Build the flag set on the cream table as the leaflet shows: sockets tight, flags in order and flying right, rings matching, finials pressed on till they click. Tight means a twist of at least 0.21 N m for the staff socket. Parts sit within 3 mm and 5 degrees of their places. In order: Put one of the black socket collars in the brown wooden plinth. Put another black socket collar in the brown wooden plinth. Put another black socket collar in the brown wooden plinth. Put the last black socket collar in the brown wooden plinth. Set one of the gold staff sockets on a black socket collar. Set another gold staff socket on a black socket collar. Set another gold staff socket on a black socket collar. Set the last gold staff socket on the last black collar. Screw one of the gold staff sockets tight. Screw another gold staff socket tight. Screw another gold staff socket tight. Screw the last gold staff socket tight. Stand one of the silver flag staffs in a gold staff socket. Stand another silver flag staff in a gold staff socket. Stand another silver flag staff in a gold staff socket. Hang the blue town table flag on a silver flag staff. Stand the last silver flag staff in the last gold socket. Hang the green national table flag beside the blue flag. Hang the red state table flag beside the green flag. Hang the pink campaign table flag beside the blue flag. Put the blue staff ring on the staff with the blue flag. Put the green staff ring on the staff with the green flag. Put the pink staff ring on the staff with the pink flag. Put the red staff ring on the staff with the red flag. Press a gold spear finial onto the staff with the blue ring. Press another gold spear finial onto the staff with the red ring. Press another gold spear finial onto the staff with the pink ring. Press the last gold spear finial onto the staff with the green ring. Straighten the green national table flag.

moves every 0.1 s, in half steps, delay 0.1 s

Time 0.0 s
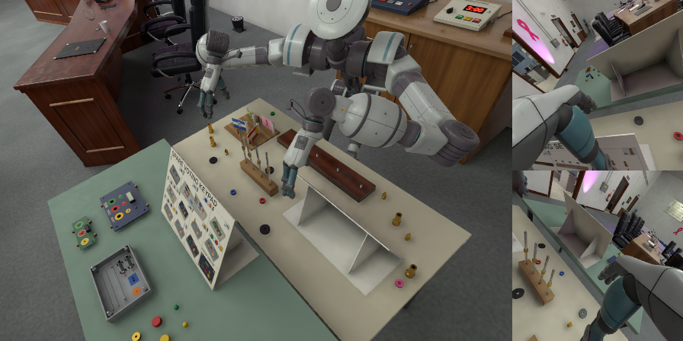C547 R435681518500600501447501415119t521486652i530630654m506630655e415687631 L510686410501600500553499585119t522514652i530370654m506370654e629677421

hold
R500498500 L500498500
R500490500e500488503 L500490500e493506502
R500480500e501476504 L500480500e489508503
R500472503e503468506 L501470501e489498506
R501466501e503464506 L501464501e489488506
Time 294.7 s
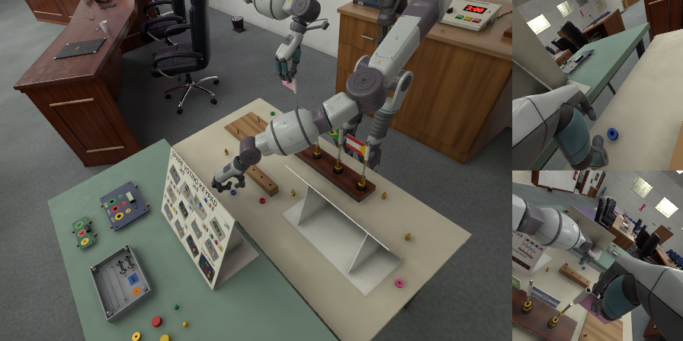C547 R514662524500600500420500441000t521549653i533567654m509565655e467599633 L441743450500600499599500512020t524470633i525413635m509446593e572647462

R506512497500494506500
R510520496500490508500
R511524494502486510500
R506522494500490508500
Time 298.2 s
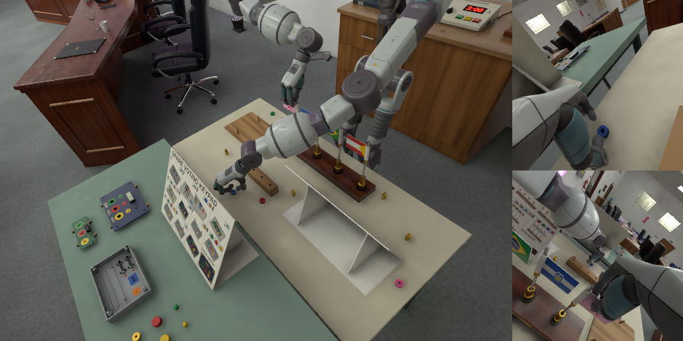C547 R515691523492600501426494433000t521549653i533567654m509565655e468615629 L440752453500600500599500511020t524470633i525413635m509446593e570652468

L500512500
hold
hold
Lt500499500i500502500
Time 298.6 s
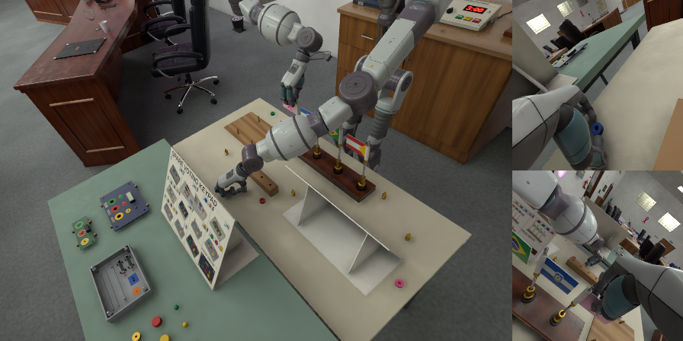C547 R515691523492600501426494433000t521549653i533567654m509565655e468615629 L440756454499600500599500512020t524470633i525413635m509446593e569654471

Lt500496500i500505500
Rt499510497i500497499m499493496
Lt500496500i500505500
Li500505500
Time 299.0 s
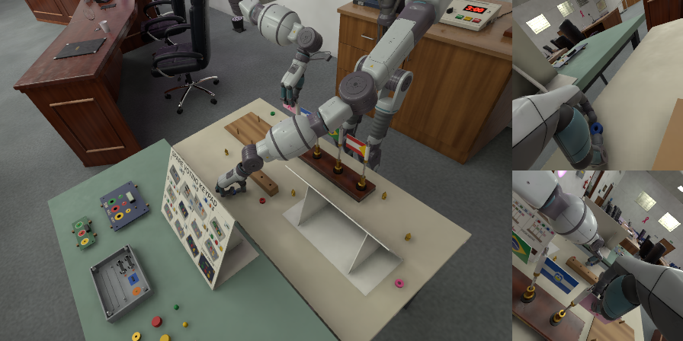C547 R515691523492600501426494433000t521549653i534568654m509565655e468615629 L440756454499600500599500512015t524467633i526418635m509446593e569654471

Li500505500
Lt500498500i501505500
Lt500501500i500501500m500500499
Lt500498499i500501499m500500497
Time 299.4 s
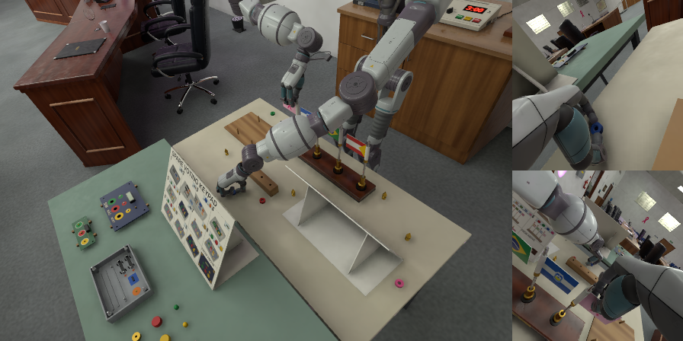C547 R515691523492600501426494433000t521549653i534568654m509565654e468615629 L440756454499600500599501512011t524465633i526423636m509446593e569654471

Lm500501496
Lt501496499i501503499m500500496
Li501504499m500500496
Lm500500496
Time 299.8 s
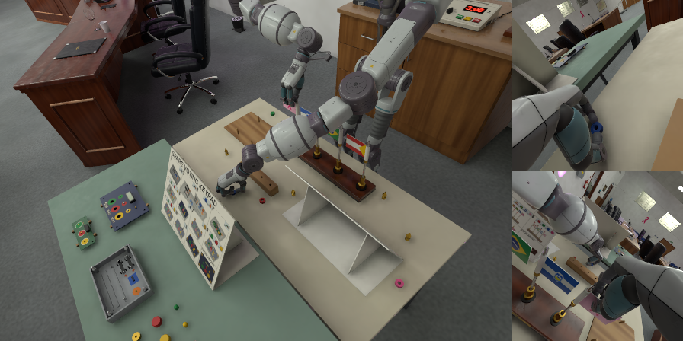C547 R515691523492600501426494433000t521549653i534568654m509565654e468615629 L440756454499600500599500512010t524464633i527422635m509446588e569654471

Lm500500496
Lm500500496
hold
Lm500499497
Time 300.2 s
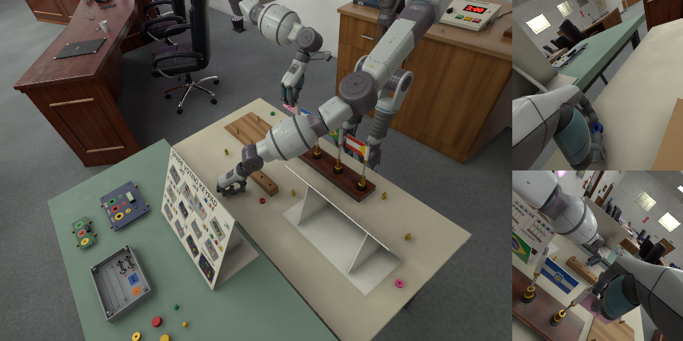C547 R515691523492600501426494433000t521549653i534568654m509565654e468615629 L440756454499600500599500512009t524464633i527423635m509446583e569654471

hold
Rt499509497
Rt499504499i500499500m500497499 L500496500
Rt500499500i500501500m500501500 L500492500
L499482499
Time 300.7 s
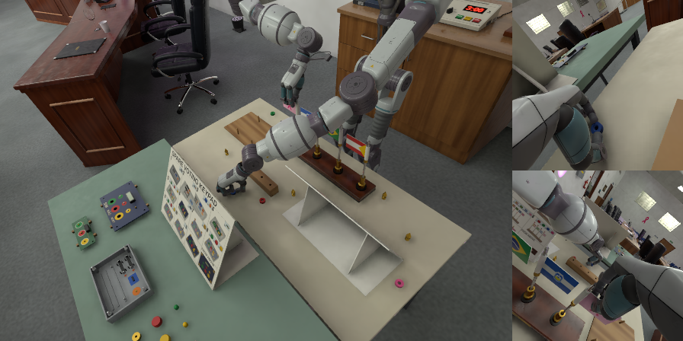C547 R515691523492600501426494433000t521548653i534568654m509565655e468615629 L440756454499600500599500512010t524464633i527423635m509445581e569654470

Ri500501500 L501474499
Rt500499500i500501500m500501500 L511452503
Rt500498500i500502500m500502500 L528430508e546458427
Rt500494500i500505500m500507500 L548416513e564450411
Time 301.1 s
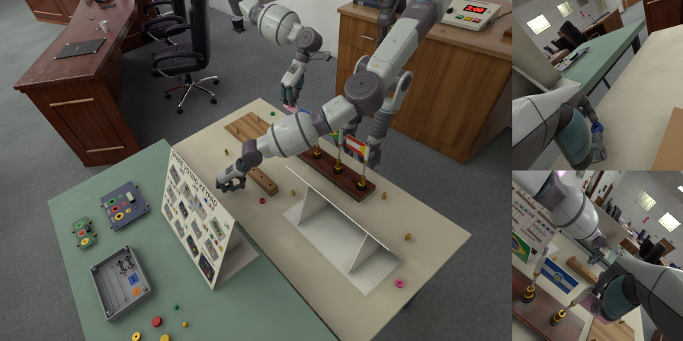C547 R515691523492600501426494433001t521546653i534570654m509567655e468615629 L442748455499600500599501512010t524464633i527423635m509445581e572652465

Rt500493500i500508500m500510500 L565416519501500499500
R501492501i500506500 L577426524
R500478500i500502500 L578426526
R500458500m500501500 L582428527
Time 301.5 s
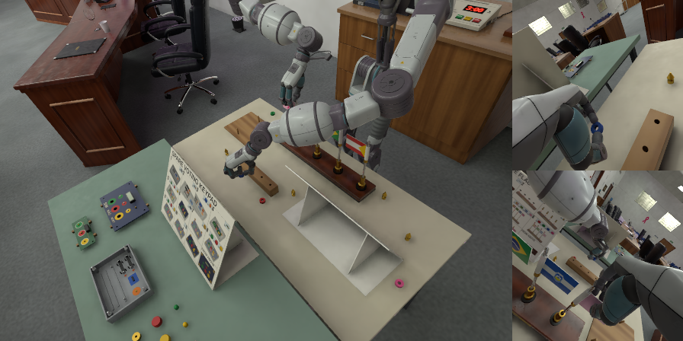C547 R515690523492600501426494433017t521540653i534577654m509577655e468614630 L455731459499600499599501512010t524464633i527423635m509445581e588642447

R501444501e496466501 L587434528e577466447
R493446510e496462518 L588436527e574464452
R481458523501500499500e499468541 L588436527e574468458
R463476547501500496500e505476583 L590442528e573472462
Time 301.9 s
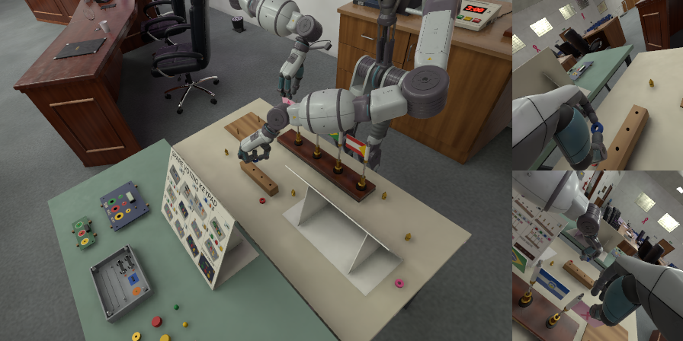C547 R514679524492600500426494433017t521539653i534576654m509577655e468608631 L473717464499600499599502512010t524464633i527423635m509445581e605636435

R443486570500500494500e513478621 L590444531
R430494583498500493500e528482644 L588440530
R429504584498500493500e536490647 L590442531
R435524579500500494500e541500630 L591440530
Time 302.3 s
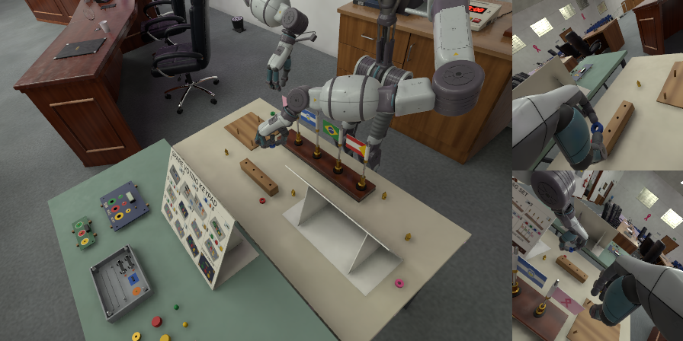C547 R502677539496600500426497433017t521539653i534576654m509577655e470604654 L492704470499600500599501512010t524464633i527423635m509445581e621630428

R443552570500500494500e541512607 L592446528
R453576554e535522576 L592446526
R464594540500500497500e525532546 L592450528
R475600529e514536522 L592446528
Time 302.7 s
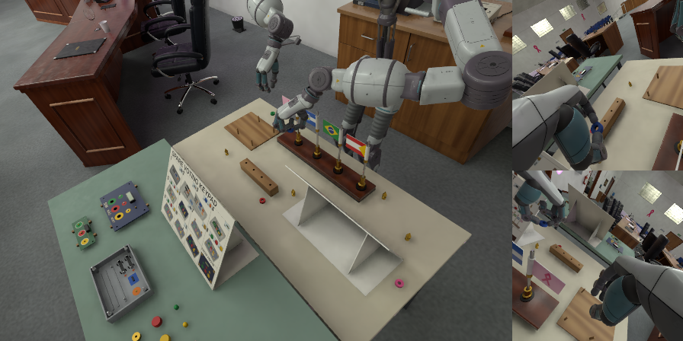C547 R491689552499600500426500433017t521539653i534576654m509577655e479606677 L512693477499600500599501512010t524464633i527423635m509445581e637625424

R483608520e506540506 L594450530
R489604511e503542494 L590454528
R494594506e501540487 L582460524500502497500
R499576501e498532487 L565478519
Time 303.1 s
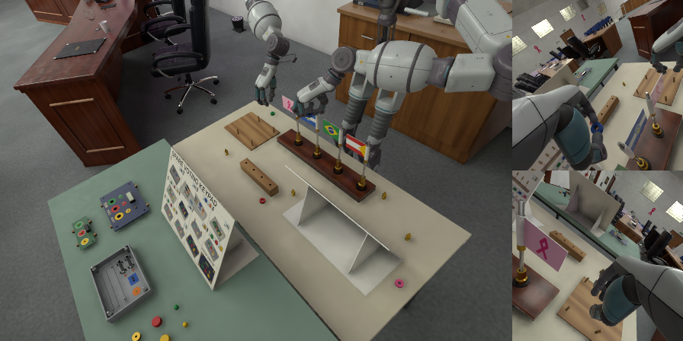C547 R487711556500600500426500433017t521539653i534576654m509577655e480614679 L531682483498600500599502512010t524464633i527423635m509445581e652619422

R501554501e497524489 L541496512
R499526499 L518504507
hold
hold
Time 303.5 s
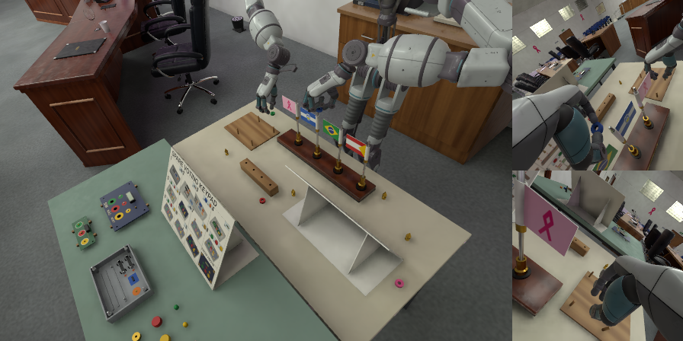C547 R487720556500600500426500433017t521539653i534576654m509577655e480619677 L538680485499600500599501512010t524464633i527423635m509445581e660617422

hold
hold
hold
L502504507
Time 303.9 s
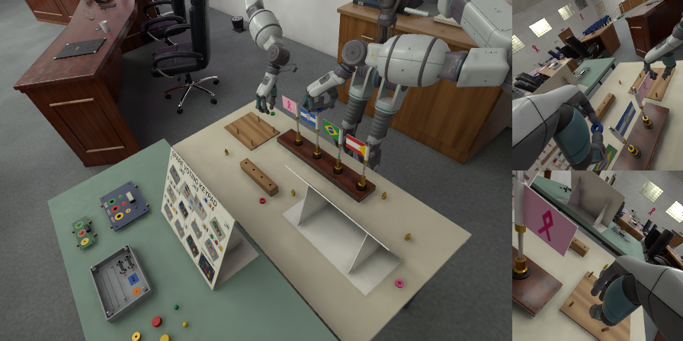C547 R487720556500600500426500433017t521539653i534576654m509577655e480619677 L538680485500600500599500511010t524464633i527423635m509445581e660617422

R500502500 L502506516501500501500
L502512524500500503500
L500514528500500503500
L499514521500500503500
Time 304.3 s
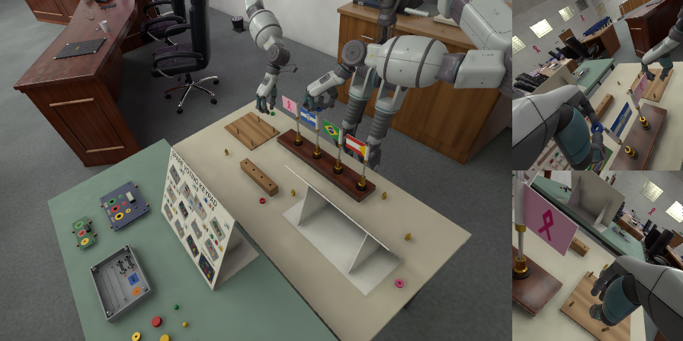C547 R487721556500600500426500433017t521539653i534576654m509577655e480619677 L539682489499600500599501511010t524464633i527423635m509445581e659618423

L496512507
L496512499
L496512496
L497510497
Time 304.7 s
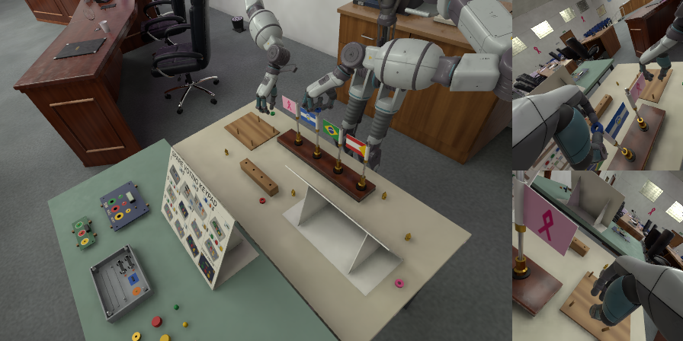C547 R487720556500600500426500433017t521539653i534576654m509577655e480619677 L538685491498600500599502512010t524464633i527423635m509445581e657621423

L499508501
L500506503
hold
hold
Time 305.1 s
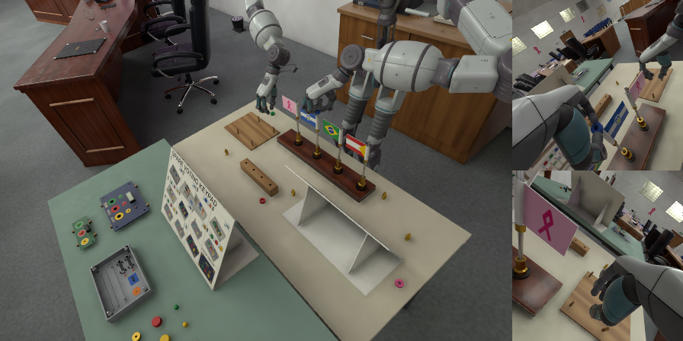C547 R487720556500600500426500433017t521539653i534576654m509577655e480619677 L538687491498600500599502512010t524464633i527423635m509445581e657622423

hold
L501508499
L503518497
L503522497
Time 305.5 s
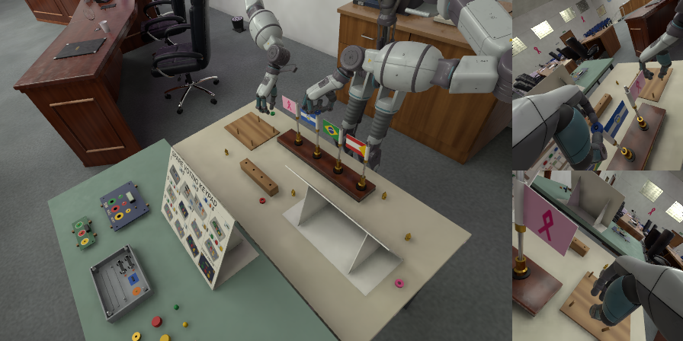C547 R487720556500600500426500433017t521539653i534576654m509577655e480619677 L538688490498600500599502512010t524464633i527423635m509445581e657622423

L500518497
hold
L500504500
hold
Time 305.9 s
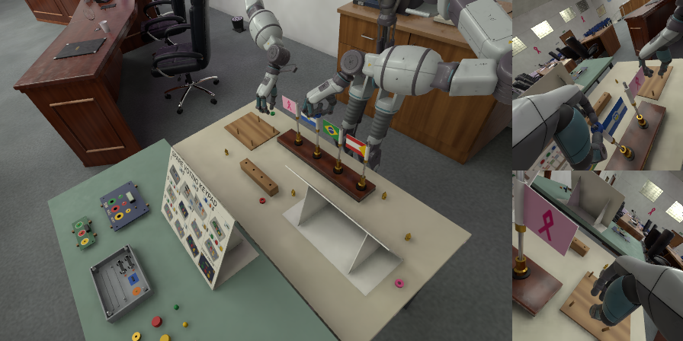C547 R487720556500600500426500433017t521539653i534576654m509577655e480619677 L538691490498600500599502511010t524464633i527423635m509445581e658624423

hold
Ri500501501
Rt500494501i499508502m499496497 L500500500
Rt500479503i498525504m498483482
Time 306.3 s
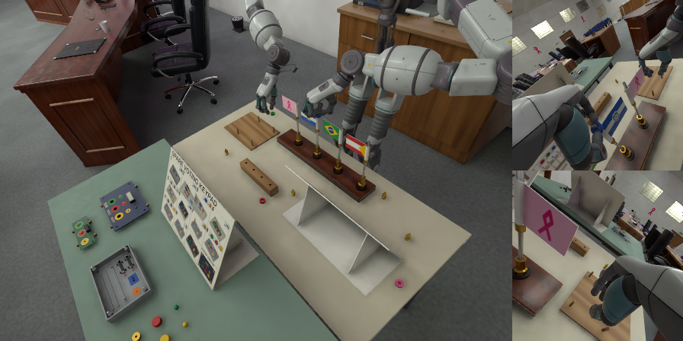C547 R487720556500600500426500433018t521539653i534578655m509577655e480619677 L538691490498600500599502512010t524464633i527423635m509445581e658624424

Rt500463502i493539501m498478461
Rt501460498i490540496m500486452
Rt501468495i492526494m501497463
Ri494512496m501500481
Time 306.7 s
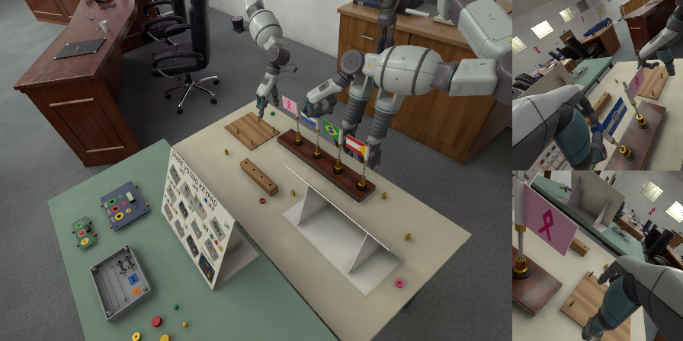C547 R487720556500600500426500433069t521498655i525622655m507554606e480619677 L538691490498600500599502512010t524464633i527423635m509445581e658624424

Rt500492498m501499492
Ri499501500
hold
hold
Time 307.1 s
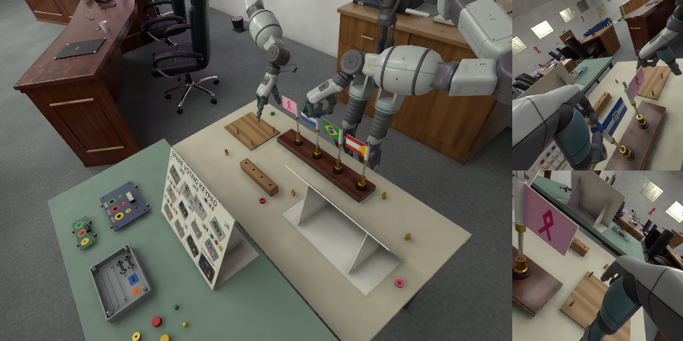C547 R487720556500600500426500433086t522486652i521630653m509554593e480619677 L538691490498600500599502512010t524464633i527423635m509445581e658624424

R500504508t500502501i500498501 Li500503499
R500510523499498499500t500505501i500495501 Lt500499500i500501500
R499520544499494499500t500508501i500493501 Lt500501500i500499500
R499528561500492500500t500510501i500491501
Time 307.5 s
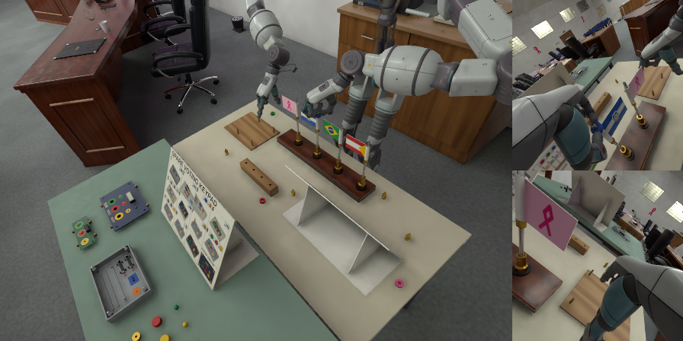C547 R487722559500600500427500432080t522489652i522625654m509554593e481619679 L538691490498600501599502512010t524464633i526422636m509445581e658624424

R498538576500490500500t500511501i500491501 Lt500501500i500499500
R498544585500490500500t500508500i500490500 Lt500501500i500499500
R497548589499490499500i500490500e542484566 Lt500504500i500497499
R500550586499488499500t499502498i499490499 L500498500t500506500i499493499m500501504
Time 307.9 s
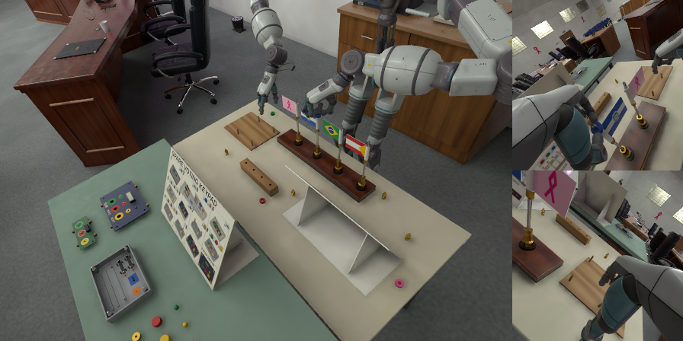C547 R487730576500600500432500427060t522502654i522612655m509554593e489618692 L538691490498600501599502511013t524466633i526421635m509445581e658624424

R498548574500490500500t500506500i500490494 L500486500t500504500i499494500m500500507
R498546562501492499500t500509500i501490488 L499470499t500501500m500500508
R499538541t500509498i502491485 L493448487t500499500m500500507e500468494
R499528521500498500500t501510491i503492487 L485432475e498458493
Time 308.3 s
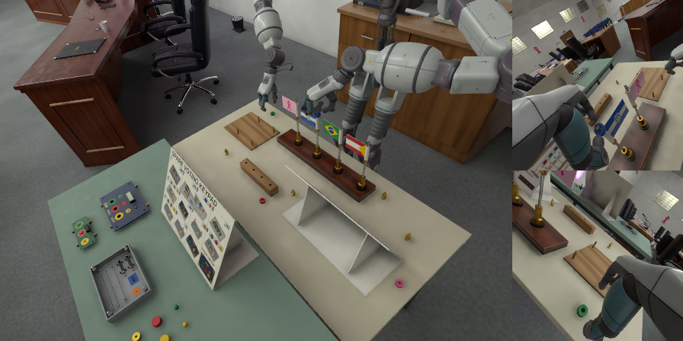C547 R487740591500600500437500422046t522509653i522597645m509554593e496616702 L538686490498600500599502512020t524471633i526414635m509446589e658622423

R500514506t502511484i502491493 L471432450t500499500m500500503e500458494
Rt502509483i501497497 L458444426e499464496
Rt501508489i500497500 L446450409
R500500500t500504495i500498500 L445460405500500497500
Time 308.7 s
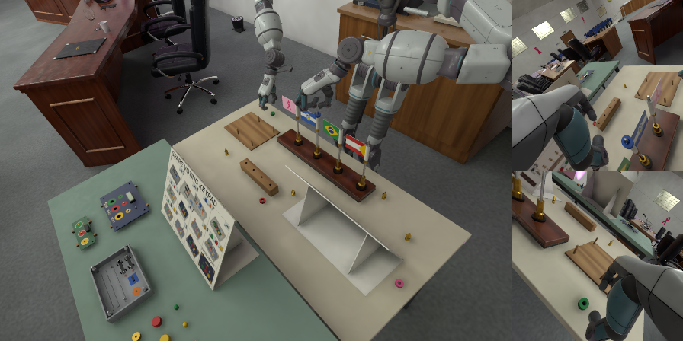C547 R487743592500600500438500422028t524523636i525589635m509554593e496616703 L531673478498600500599502511019t524470633i526414635m509446593e658614422

L442468405
Rt500501500 L442472405
Rt500503500 L443476403e475484498
Rt500501500i500499500 L443478403e472484498
